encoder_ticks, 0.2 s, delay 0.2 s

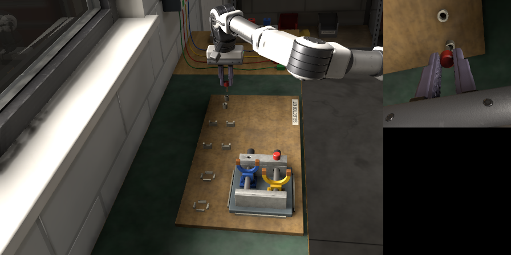R joints -38 107 91 90 73 89 36, 783 -75 90, 1 0 -100, 100 5 1, 16. Torso joints 544. Camera 548 1147 782, 24 -79 -57, -97 -23 -9
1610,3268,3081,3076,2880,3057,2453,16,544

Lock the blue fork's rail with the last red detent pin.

1459,3279,3042,3161,2865,3067,2512,0,544
